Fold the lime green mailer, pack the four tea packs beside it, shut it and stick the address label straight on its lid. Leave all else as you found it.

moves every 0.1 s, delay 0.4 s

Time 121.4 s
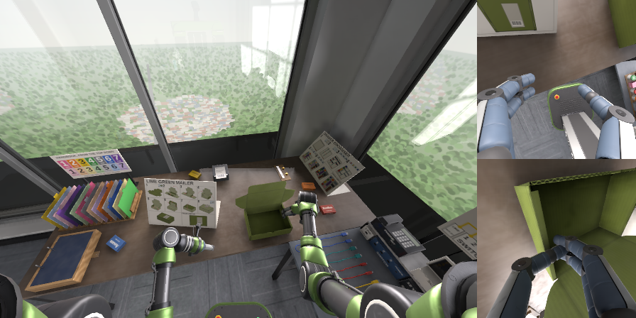C543 R572719368448585512415450486000t500508636i512504647m488504647e566651276 L460705321515594531597493476067t500542645i512459647m488459647e451655224

R494513497 L497500501499499500500t500504500i500496500m500496500
R494496497 L479503494498494500500t500513500i500487500m500488500
R496477497 L459505485497487500500i500487500m500487500
R506461495498503504500i500501501m500501501 L442507478496482500500t500509500
R520450493499508504500 L435507472495480500500
R537463482497517500500t500491504i500503501m500503501 L432507469496479500500
R549483473495526495500t500491504i500503501m500503501 L432508468496478500500
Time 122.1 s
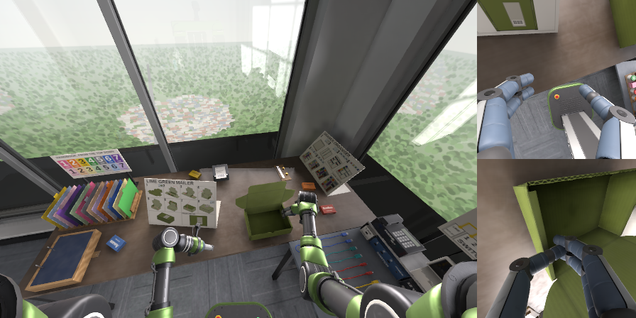C543 R571718367448585512415449486000t500504637i512502646m488502646e565651275 L457705320514594530597492479081t500550645i512452647m488452647e453654223

R557500467493534490500t500491504 L433508468496478501500
R560508466492537487500t500491504 L433508469495478501500
R560511465491539485500 L433508469495478501500
R560512465491539485500t500491504i500504502m500504502 L432508468496478501500
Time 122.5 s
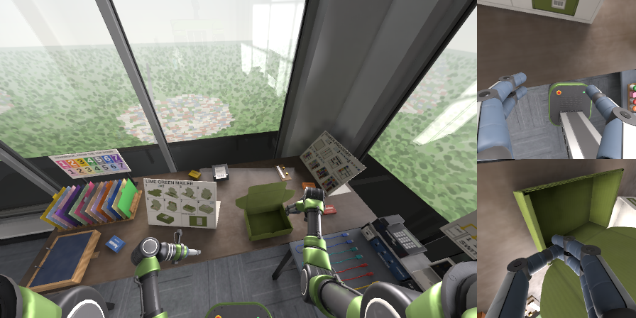C543 R578706363448584515415448497000t500502638i512501646m488501647e566652270 L436707311509596528600491500093t500556645i512446647m488446647e460654222

R560512464491539485500t500491504 L432508467496477501500
R560511463491539484500 L432507466497478501500
R560511463491539484500t500491504 L433507466497478501500
R560511463491539484500m500505502 L433507466497478501500
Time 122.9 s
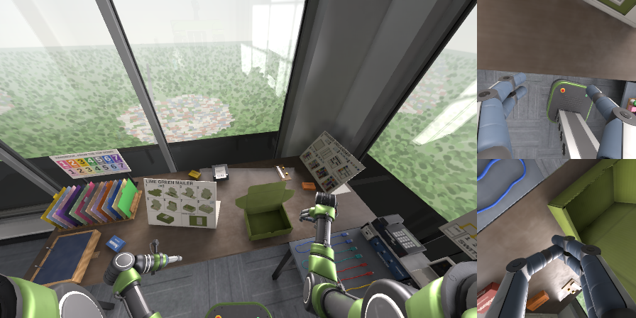C543 R597708353468591525415460536000t500502638i512501646m488501646e567653265 L415710302502597525597492525093t500556645i512446647m488445647e463654229

R560510463492539484500i500505502 L433507466496479501500
R559510463492539484500 L433506465496479501500
R559510463492538484500t500491504 L433505465497479501500
R557509464492536484500 L433505464497479501500
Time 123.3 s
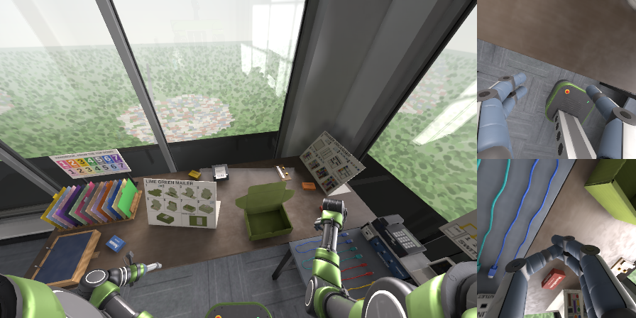C543 R619713340498597523438480576000t500501638i512501647m488501647e569653265 L391713290496598522586493550093t500556645i512446647m488445647e458656237

R541506473494527488500 L434505464497479501500
R523503484 L434504464497480500500
Rt500491503i500506502 L435504464497480500500
Rm500506502 L434504464498480500500
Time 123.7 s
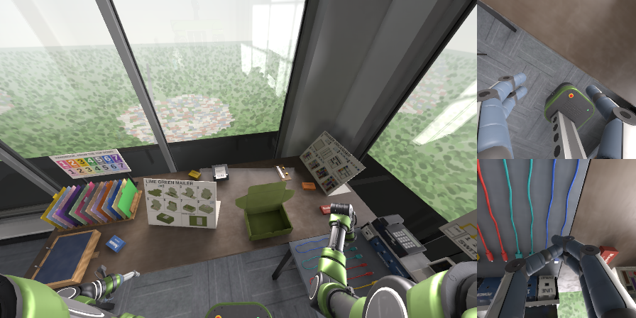C543 R637716330519597513468494595000t500500638i512501647m488501647e574652268 L372714280491598517575495566093t500556645i512446647m488445647e446656241

L434504464498480501500
Ri500505502 L438504465498481501500
Rt500502501i500498499m500498499 L456502474498486501500
Rt500513495i500489494m500489494 L476500485
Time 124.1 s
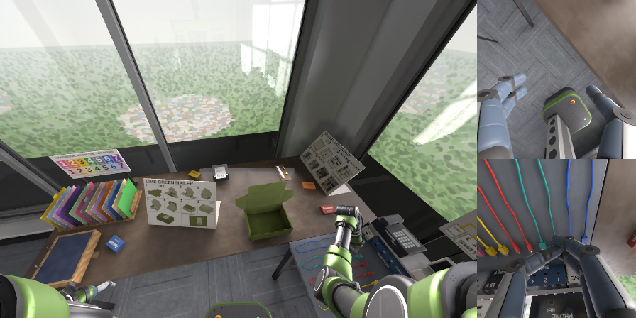C543 R645717325529596505486500599000t500500637i512501647m488501647e577651270 L351716269488599512558497582093t500556645i512446647m488445647e431655242

Rt500490503i500501500m500501500
Rt500491504 L498499498
Ri500504502
Rt500496502i500501500m500502500
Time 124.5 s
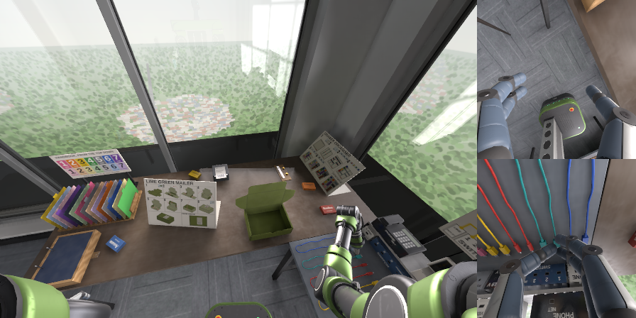C543 R645717325529596504486500599000t500494640i512505648m488504648e577651270 L333717259486599508541498591093t500556645i512446647m488445647e419652241

Rt500499501
Rm500499499
B505500499
Rt500501501i500499500 B515500499
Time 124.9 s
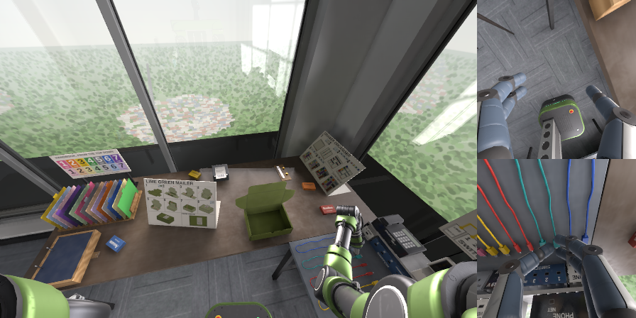C543 R645717325529596504486500599002t500487644i512506648m488506648e577651270 L332717259486599507540499592093t500556645i512446647m488445647e418652240

B526501498
Rt500503501i500499499m500499499 B536501497
Rt500504500 B545501495
Rt500504500 B551501495
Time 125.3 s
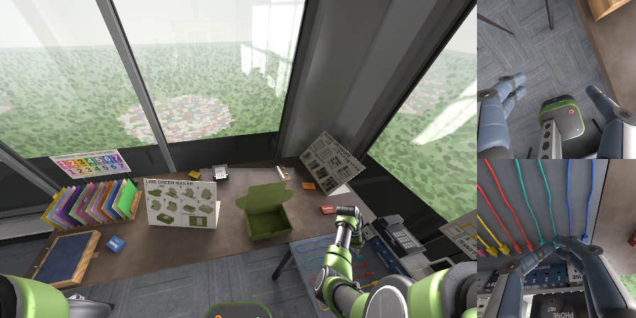C543 R645717326529596505486499599002t500486644i512505648m488505647e577651272 L332717260486599508540499592093t500556645i512446647m488445647e418652243

Rt500504500 B555501495
Rt500504500 B558501495
Rt500503499i500497499m500498499 B558501495
Rt500511494i500490495m500490496 B556501495
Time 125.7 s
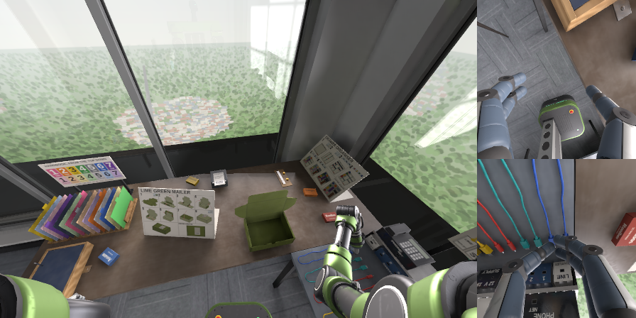C543 R645717325529596505486500599000t500490645i512504647m488504646e577651271 L332717259486599507540499592093t500556645i512446647m488445647e418652241

Rt500519488i500483491m500483491 B553501495
R501499498t500519489m500484492 B548501495
Rt500512494i500490495m500490495 B540501496
Rt500504498i500496498m500496498 B531501497
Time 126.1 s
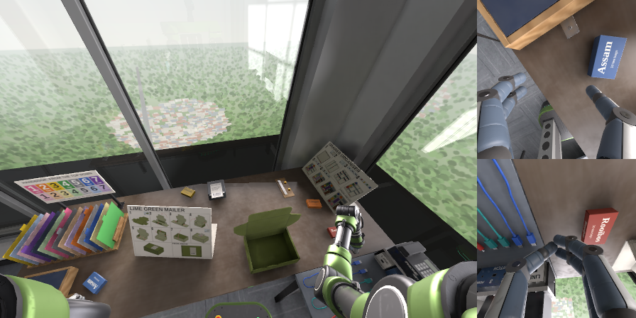C543 R645717324529596504486500599000t500494644i512502646m488503646e577651270 L332717258486599507540499592093t500556645i512446647m488445647e418652240

Rt500498501i500501501m500501501 B521501498
Rt500497501i500502501m500502501 B510500499
hold
hold
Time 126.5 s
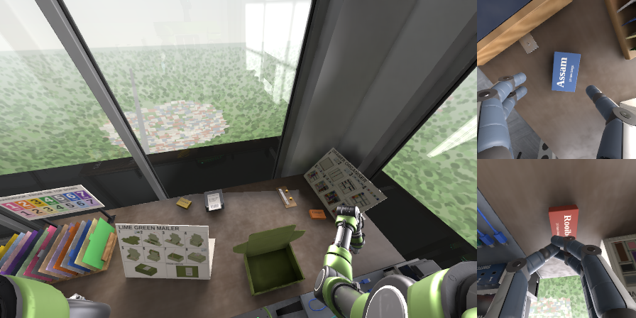C543 R645717323529596504486500599000t500496643i512501645m488501645e577651268 L332717257486599507540500592093t500556645i512446647m488445647e418652238

hold
hold
hold
Rt500501500
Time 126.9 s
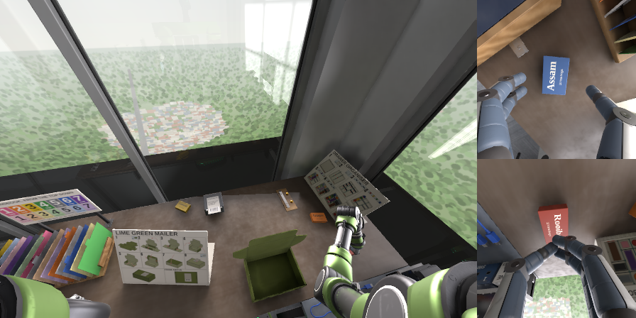C543 R645717324529596504486500599000t500493644i512502646m488502646e577651270 L332717258486599507540499592093t500556645i512446647m488445647e418652240

hold
Ri500499500m500499500
hold
hold
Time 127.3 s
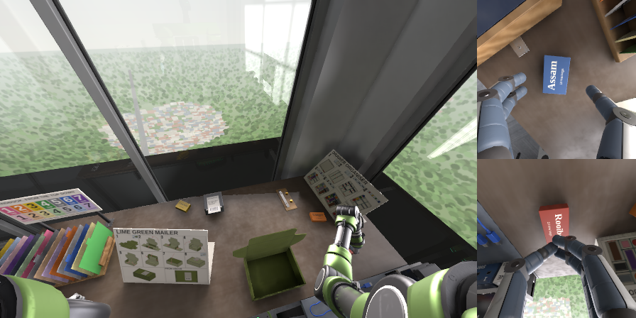C543 R645717325529596504486500599000t500493644i512502646m488502646e577651270 L332717259486599507540499592093t500556645i512446647m488445647e418652240

hold
hold
L499507499t500495500i500505500m500504500
L497515498
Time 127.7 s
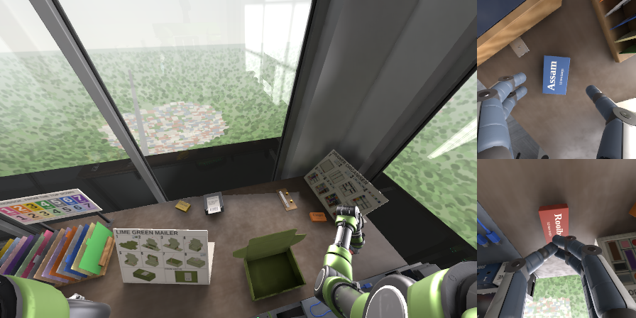C543 R645717325529596504486500599000t500494644i512502646m488502646e577651270 L332717259486599507540499592093t500556645i512446647m488445647e418652241

L496522497499500500500t500495500i500505500m500505500
L495525497t500495500i500505500m500505500
L496526498t500495500i500505500m500505500
L497527499t500495500i500505500m500505500
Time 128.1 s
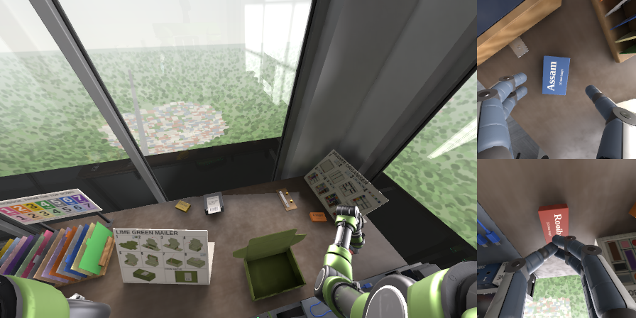C543 R645717325529596504486500599000t500494644i512502646m488502646e577651270 L331719258486599507540499592087t500552645i512449647m488448647e418652240

L499524499t500495500i500505500m500505500
L500520499t500495500i500505500m500505500
L500512499t500495500i500505500m500505500
L501506499t500495500i500505500m500505500
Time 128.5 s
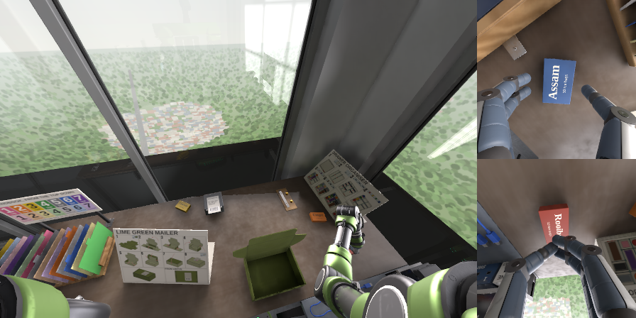C543 R645717325529596504486500599000t500494644i512502646m488502646e577651270 L330727258486599506540500592076t500547645i512454647m488453647e414650240

Lt500495500i500505500m500505500
Lt500495500i500505500m500505500
Lt500495500i500505500m500505500
Lt500495500i500505500m500505500
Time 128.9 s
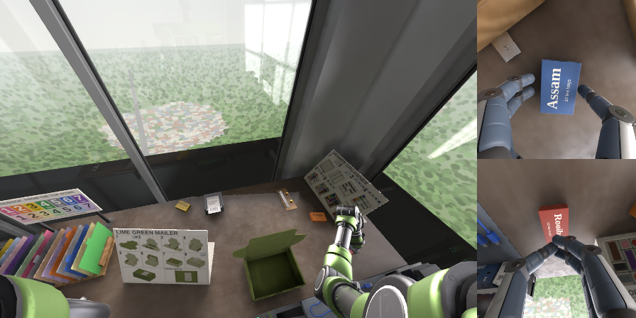C543 R645717325529596504486500599000t500494644i512502646m488502646e577651270 L330733258486599506540500592063t500540645i512461647m488460647e413650240

Lt500495500i500505500m500505500
Lt500500501i500501500m500505500
Lt500498500i500501500m500501500
Lt500494498i500504499m500503499
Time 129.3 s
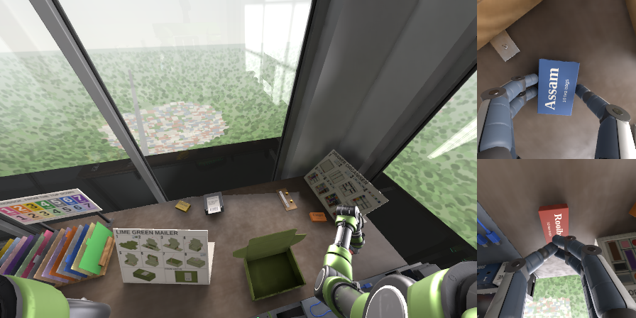C543 R645717325529596504486500599000t500494644i512502646m488502646e577651270 L330733258486599506540500592054t500535645i512465647m488465647e413650240

Lt500490498i500506499m500505499
Li500507499m500507499
Rt500496502i500504501m500504501 L500493499t500491499i500508499m500508499
Rt500478504i500522503m500523503 L500481500499501499500
Rt500462503i500544502m500545502 L507466503496503500500
Rt500460500i500547499m500546499 L518455508492506500500
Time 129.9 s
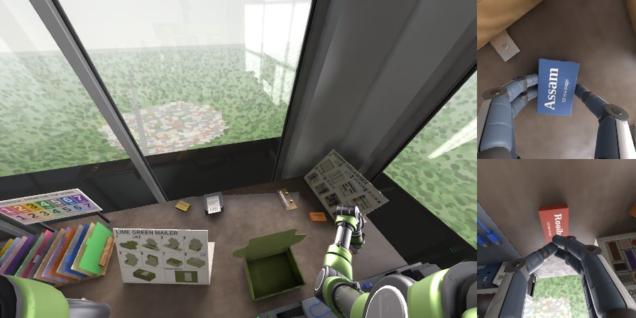C543 R645717325529596504486500599000t500494644i512502646m488502646e577651270 L330733258486599506540500592050t500533645i512466647m488466647e413650240

Rt500470497 L533451514489508501500
Rm500516497 L544453520489509502500
L552458524490509503500
Rt500497500 L557463527492508503500
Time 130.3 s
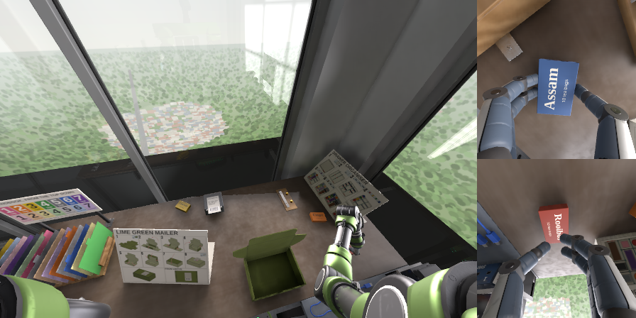C543 R645717325529596504486500599046t500467648i512530650m488531650e577651270 L331726259486599504542502591050t500533645i512466647m488466647e417651241

L559467528493506502500
L560470528495505501500
L560473528495505499500
L560475528496505498500
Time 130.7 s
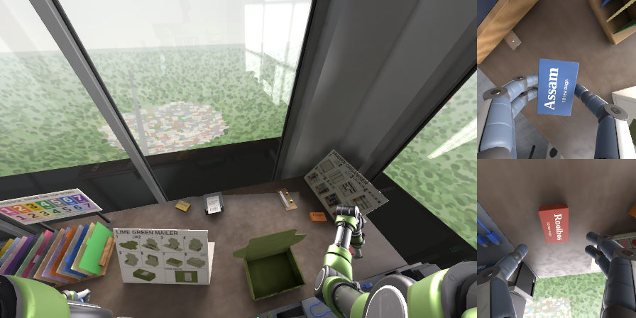C543 R645717325529596504486500599092t500445645i512554647m488554646e577651270 L344712265483598494550514586050t500533645i512466647m488466647e432655243

L561477528496505498500
L562478527496505497500
L563479526496505497500
L564480524496505497500
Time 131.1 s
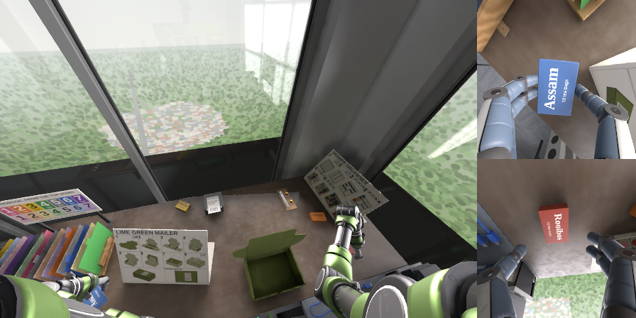C543 R645717325529596504486500599093t500444646i512555647m488554646e577651270 L363702274481598488555520581050t500533645i512466647m488466647e447656241

L565480522495505497500
L566481519495505497500
L566481517496505497500
L567482515496505497500
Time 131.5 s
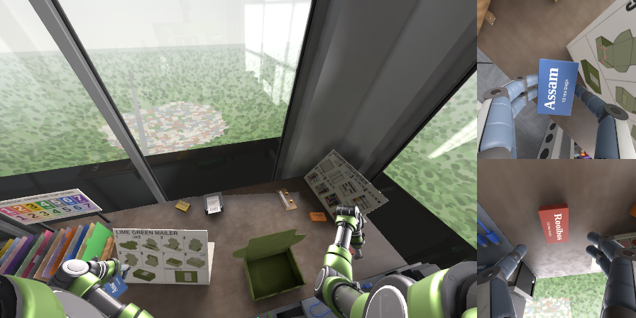C543 R645717324529596504486500599093t500444646i512555647m488554646e577651270 L383695283483597484560523577050t500533645i512466647m488466647e456656236

L567482514496506498500
L568482512497507499500
L568483510498507499500
L569483509499508499500
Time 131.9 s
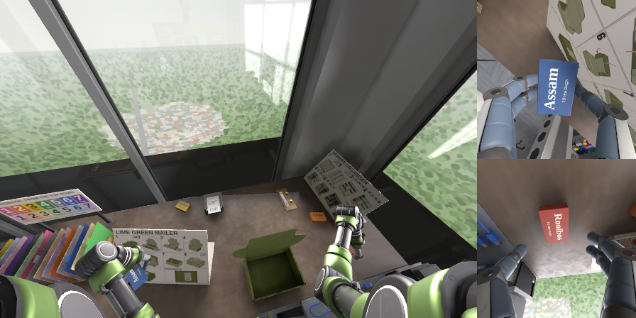C543 R645717324529596504486500599093t500444646i512555647m488554646e577651270 L404689290484597480564526572050t500533645i512466647m488466647e459655228

L569484507499508500500
L570484505501509500500
L570486503502509500500
L571487501504510499500
